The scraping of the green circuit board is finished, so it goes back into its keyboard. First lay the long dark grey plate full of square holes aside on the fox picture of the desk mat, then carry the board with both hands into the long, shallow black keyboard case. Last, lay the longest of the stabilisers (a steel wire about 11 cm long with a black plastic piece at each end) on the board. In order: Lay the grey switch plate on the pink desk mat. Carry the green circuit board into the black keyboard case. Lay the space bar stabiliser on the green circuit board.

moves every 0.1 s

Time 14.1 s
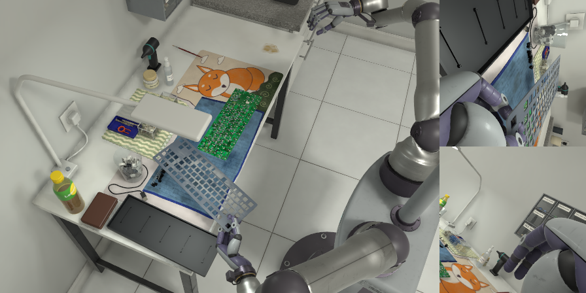C554 R596745570434574488427433486033t516526637i525576637m506576638r486578634 L513771383523470593565434463000t521452633i523437637m505451632r488443634

L517496558501514501500i498523489m500508495
L518497558501512501500
L519499559501510501500
L520500558501506501500
L521501560501504500500
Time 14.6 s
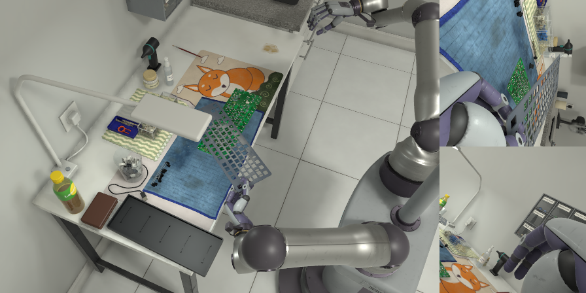C554 R596745570434574488427433486033t516526637i525576637m506576638r486578634 L524770415542470586556434450000t521452633i523437637m505451632r488443634

L522501559
L522501559
L521502558
L521502558
L521502557
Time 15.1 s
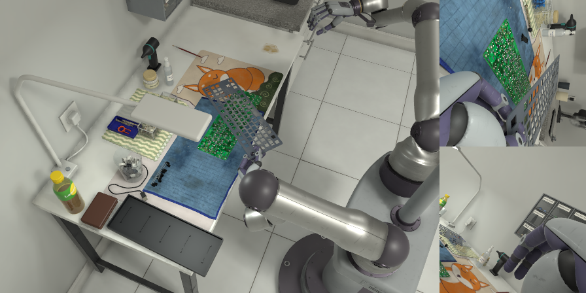C554 R596745570434574488427433486033t516526637i525576637m505576638r486578634 L536771446543470585555433449000t520452633i523437637m506451632r488443634

L522502559502498501500
L522502558501497501500
L522502558501496500500
L522503558502495500500
L522504557502492501500
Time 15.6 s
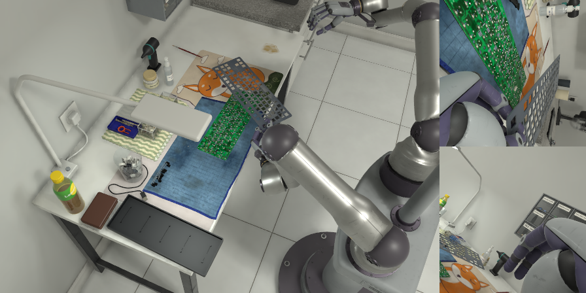C554 R596745570434574488427433486033t516526637i525576637m506576638r486578634 L548773478540470587557434451000t520452633i523437637m506451632r488443634

L523505558501488501500
L524506559501484500500
L525507558502481500500
L526508558502479500500
L526509556501477500500
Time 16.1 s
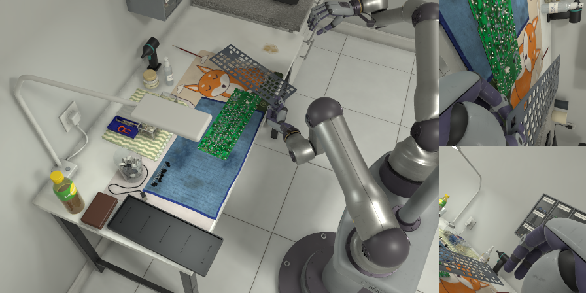C554 R596745570434574488427433486033t516526637i525576637m506576638r486578634 L560777509514470594569434469000t520452633i523437637m505451632r488443634

L525510552501477500500
L522513543501480500500
L518517535501484500500
L511520523501490500500
L505520513501494501500
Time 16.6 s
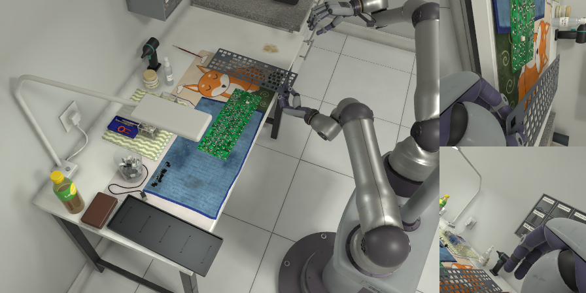C554 R596745570434574488427433486033t516526637i525576637m505576638r486578634 L570786530484469594574434491000t520452633i523437637m506451632r488443634

L501519506
L500517502
L499512501
L499508500
L499504500
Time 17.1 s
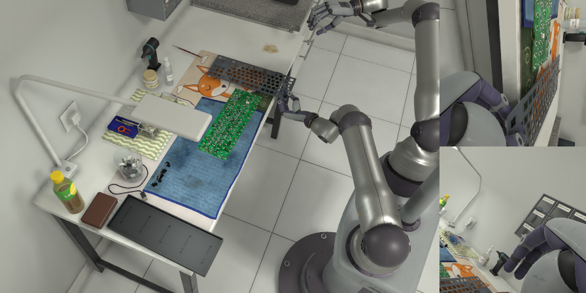C554 R596745570434574488427433486033t516526637i525576637m506576638r486578634 L570795532482469593574434493000t520452633i523437637m506451632r488443634

L499502500
hold
hold
hold
L500500500500500500500t494489495i499512495m500504497
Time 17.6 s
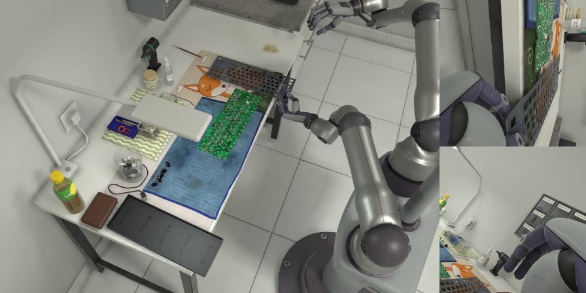C554 R596745570434574488427433486033t516526637i525576637m505576638r486578634 L570795532482470593574434493000t520452633i523437637m505451632r488443634

Lt501500500i500499500m500501500
Lt500501500m500499500r500499500
Lt499501500i500499500m500498500r500498500
Lt498502500i500498500m500498500r500497500
Lt498502500i500498500m500497500r500496500
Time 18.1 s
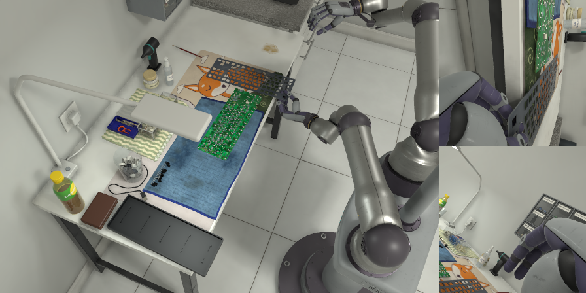C554 R596745570434574488427433486033t516526637i525576637m505576638r486578634 L570795531482470594574433493000t522455634i524435638m506449632r488441634

Lt496512501i501491500m500485502r499492499
Lt495517502i501489500m500483503r499486500
Lt496513502i501489500m500482504r499488500
Lt498505502i501492500m500490503
hold
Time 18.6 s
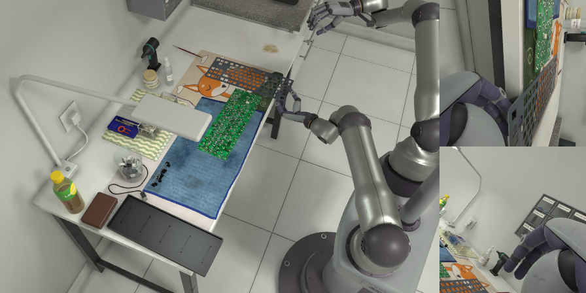C554 R596745570434574488427433486033t516526637i525576637m505576638r486578634 L570795532482469593574434493029t517471636i525423637m506428637r486426634

Li500498501
hold
Li500499501
hold
L500502500t500501500i500499501
L501505500
L505507500
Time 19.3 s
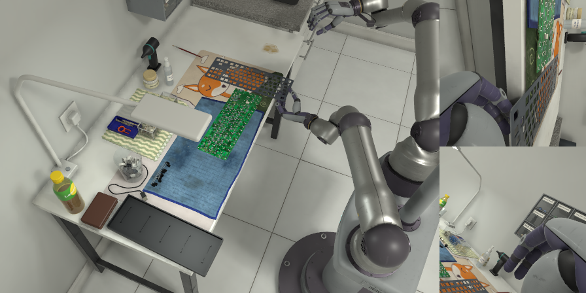C554 R596745570434574488427433486033t516526637i525576637m505576638r486578634 L570796531482470593574434493029t517471637i525424638m505427637r486426634

L513508500i500500499
L522505500i500502499
L528502500i500503500
L529498500
L523493501i500502500
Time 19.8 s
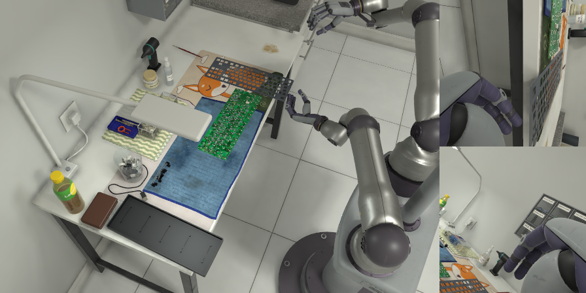C554 R596745570434574488427433486033t516526637i525576637m506576638r486578634 L582798531482470593574434493029t517471637i525425638m505427637r486426634

L513490503
L502490505
L492493507
L484497508
L481500508
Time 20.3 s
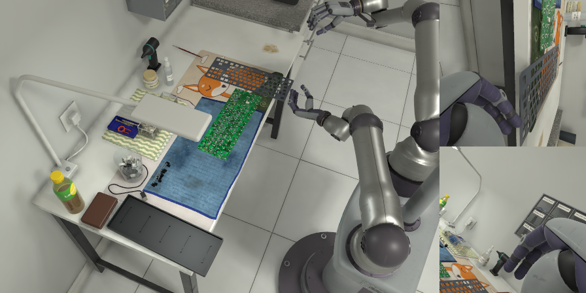C554 R596745570434574488427433486033t516526637i525576637m506576638r486578634 L582794534482470593574434493028t517471637i524427638m506427637r486426634

L481500508
L482500508
L486500506i500497501
L491500504
L495500501i500497501
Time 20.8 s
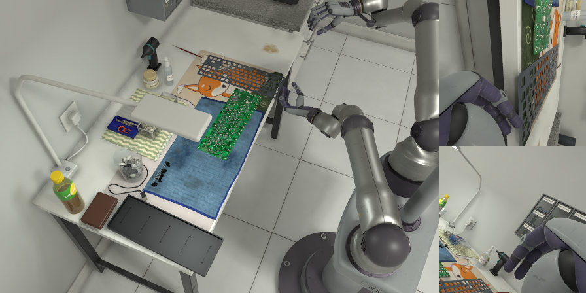C554 R596745570434574488427433486033t516526637i525576637m506576638r486578634 L574794538482469593574434493028t517471637i524428638m506427637r486426634

Li500497500
hold
hold
L504500497
R499500500 L508500493t500501500i500496501m500499501r500499500
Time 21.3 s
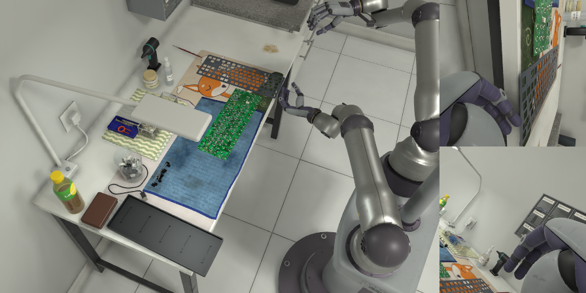C554 R596745570434574488427433486033t516526637i525576637m505576638r486578634 L575794537482470593574434493029t517471637i525425638m506426637r486426634

R493503498500499499500 L512500485499499499500i500499500
R484506494500498499500 L513500477499498498500i500501500
R470512489499497498500 L510500467499495495500
R458517485499496498500 L504501458498493493500
R450520482499495497500 L498501450497491491500
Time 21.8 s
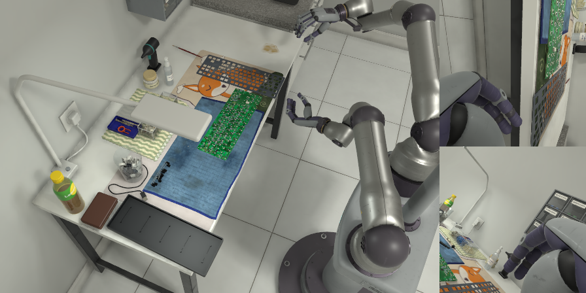C554 R581751564437576483426435483033t516526637i525576637m505576638r486578634 L578795520472475593569427501030t517472637i525425638m506425638r486425634

R448520481500495497500 L494501447496489489500
R446521481500496497500 L492500446496488489500
R447521481500497497500 L492500447496489489500
R446521479501497497500 L492501448496489489500
R447521479501498497500 L493501452497490490500
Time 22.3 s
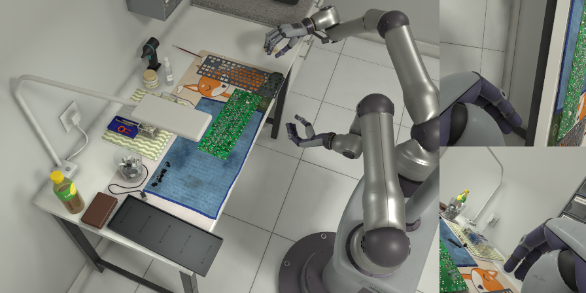C554 R553763553444580479423440477033t516526637i525576637m506576638r486578634 L573796491451490586551416519030t517472637i525425638m506425638r486425634

R447521478501499498500 L495501463498492492500
R448520478502499498500 L497500477498494495500
R448520478502500498500 L498500489
R448520478502500498500
R450521478503501498500
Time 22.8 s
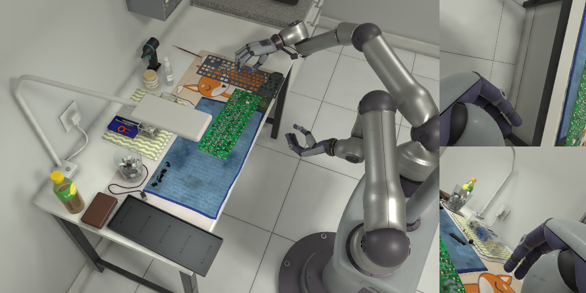C554 R524775541448583480421444474033t516526637i525576637m505576638r486578634 L572796482444495583544414524030t517472637i525425638m505425638r486425634

R452521479503502498500
R462521483
R475520489502501499500
R488516495
R496511498
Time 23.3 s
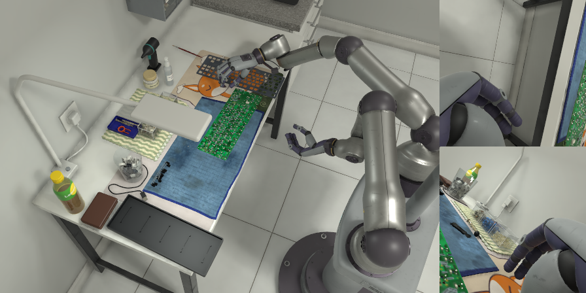C554 R510785534450585483419447474033t516526637i525576638m505576638r486578634 L572796482444495583544414524030t517472637i525425638m506425638r486425634

R500505501
hold
hold
hold
R500504501
R500508501
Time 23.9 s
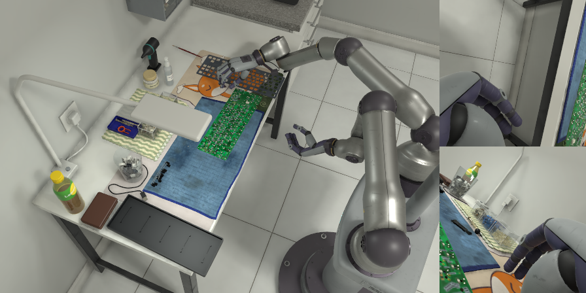C554 R509787535450585484419447474033t516526637i525576638m505576638r486578634 L572796482444495583544414524030t517472637i525425638m505425638r486425634

R502508500
R504506499
R508504496
R511501494500499500500
R513501493500497500500
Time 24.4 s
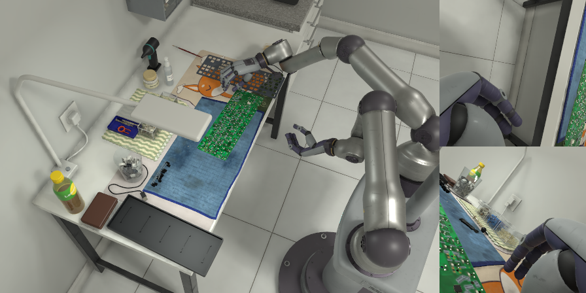C554 R513789533450585483420447473032t516528636i525576638m505576638r486578634 L572796482444495583544414524030t517472637i525425638m506425638r486425634

R513501492500496500500
R513500492500497500500t501498501
R513500492500497500500
R511500493500497500500t501497501
R508501494
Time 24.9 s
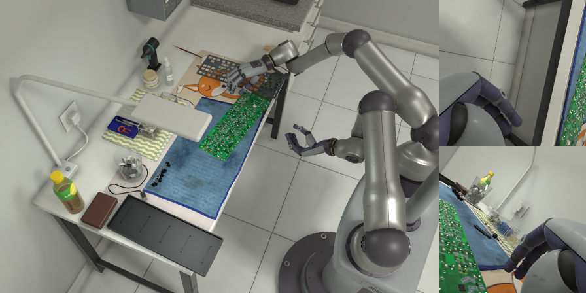C554 R520789529450585481422447468032t516528637i525576638m506576638r486578634 L572796482444495583544414524030t517472637i525425638m506425638r486425634

R504501497499499499500t501497500
R502501499499499499500
Rt502496500
Rt502496501
hold
R504501497500499500500
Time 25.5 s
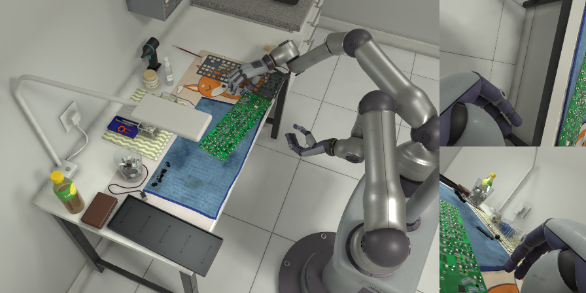C554 R521789528451585480422447468032t517527637i525576638m506576638r486578634 L572796482444495583544414524030t517472637i525425638m506425638r486425634

R509501494500498500500t501496501
R514501491500497500500
R517501489500496500500
R519501488500495500500t501495500
R519501488500495500500
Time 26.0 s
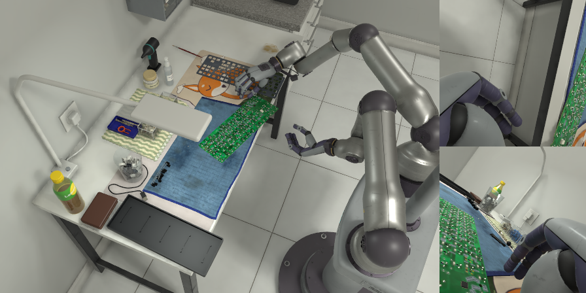C554 R529789523452585477424447462033t517527637i525576638m505576638r486578634 L572796482444495583544414524030t517472637i525425638m506425638r486425634

R520501487500495500500
R519501488500495500500t501495501
R515497491499495500500
R511492494499496500500
R512487500499496502500t500498500
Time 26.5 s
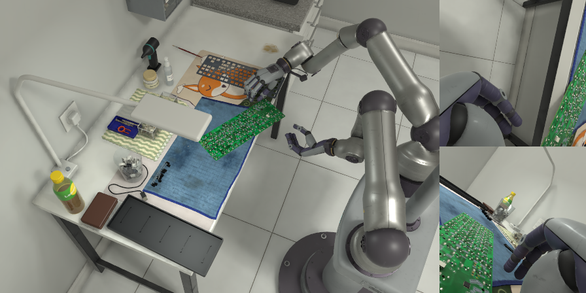C554 R537787518454584473428446456037t517522637i525576638m505576638r486578634 L572796482444495583544414524030t517472637i525425638m506425638r486425634

R516484505499495506500t499503499
R527489507498493511500
R537495505497491514500t499503500
R543501505497491516500
R543506504497491517500
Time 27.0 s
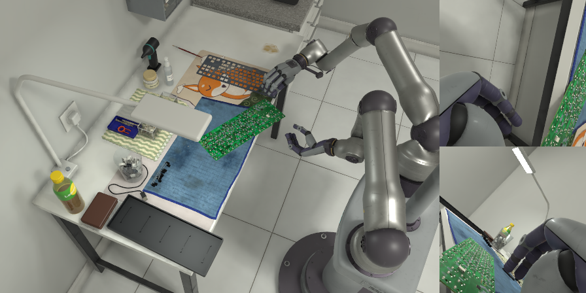C554 R555782521440570463449430450034t516526637i525576638m506576638r486578634 L572796482444495583544414524030t517472637i525425638m506425638r486425634

R541511504497492517500
R540515504497494517500
R540520504498495518500
R539522504498496518500
R531519503498497515500
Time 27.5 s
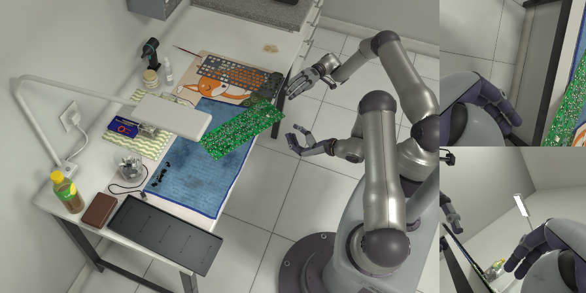C554 R575790522424547454479416449034t516526637i525576638m506576638r486578634 L572796482444495583544414524030t517472637i525425638m506425638r486425634

R523515502499498511500
R511508500
R504502500500500502500
hold
hold
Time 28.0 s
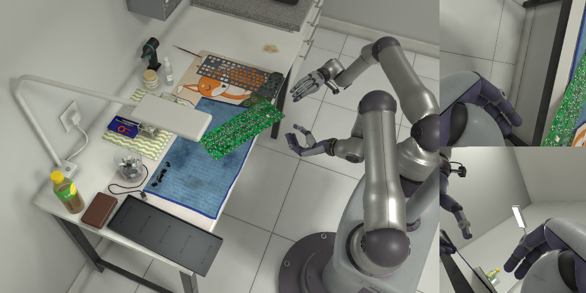C554 R580793523421540453487415449034t516526637i525576638m506576638r486578634 L572796482444495583544414524030t517472637i525425638m505425638r486425634

L497500507500498500500t500499500i500501500m500501500r500501500
L495500515500495500500t500493499i500504499m500503499r500504500
L491499523500492500500t500498500i500503500m500503500r500502500
L489499528500491500500t500492498i500505499m500503499r500502500
L487499528500493499500t502480494i499512497m500507498
